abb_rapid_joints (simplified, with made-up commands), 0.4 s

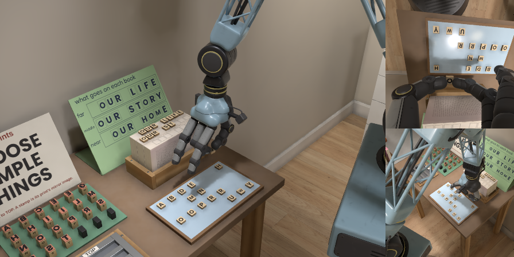R joints 31 34 22 127 -20 21 -67, 558 -87 881, 2 8 -100, 29 95 8, 10, tips 0 -18 158, 30 106 170, 0 15 160, -30 105 171. Torso joints 534. Camera 131 787 1608, 40 -73 -56, -88 -47 -2
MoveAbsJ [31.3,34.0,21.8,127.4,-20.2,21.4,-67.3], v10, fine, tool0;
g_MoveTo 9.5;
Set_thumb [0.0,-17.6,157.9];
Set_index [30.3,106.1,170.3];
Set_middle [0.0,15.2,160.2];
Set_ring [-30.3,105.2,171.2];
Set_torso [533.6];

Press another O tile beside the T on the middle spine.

MoveAbsJ [37.4,33.8,28.5,117.1,-15.6,33.1,-73.3], v300, fine, tool0;
g_MoveTo 0.0;
Set_thumb [0.0,-15.2,156.8];
Set_index [30.3,105.7,170.5];
Set_middle [0.0,11.6,158.0];
Set_ring [-30.3,105.1,171.3];
